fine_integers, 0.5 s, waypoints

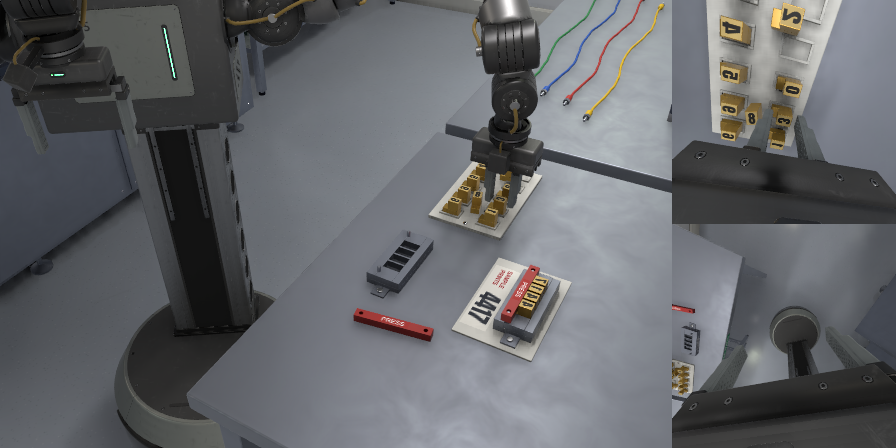R 456 17 318, 0 0 -100, 0 -100 0, 110. L 276 644 43, 0 0 -100, 57 82 0, 31. Camera 1260 333 779, -79 1 -62, 5 100 -5
45643,1698,31827,31413,3,-3,11000,27605,64361,4305,9353,29991,-1,3138

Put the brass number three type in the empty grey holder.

45647,1687,31829,31413,-1,-5,11000,27631,64291,3473,9349,29983,12,3138
